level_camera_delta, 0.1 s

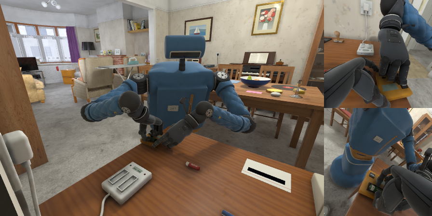R -49 343 574, 0 100 1, 68 0 73, 3, tips 17 32 107, 25 60 109, 6 44 75, -13 40 66. L -4 352 568, -59 73 36, 47 -5 88, 53, tips 16 3 124, 27 -88 125, 6 -45 64, -14 -42 57. Camera 1108, 0 33 94, 100 1 0

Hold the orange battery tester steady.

R500501500500500500498t500503500i500499500m500500500r500500500 L500500500500500500485t501485502i499514500m500500500r500500500
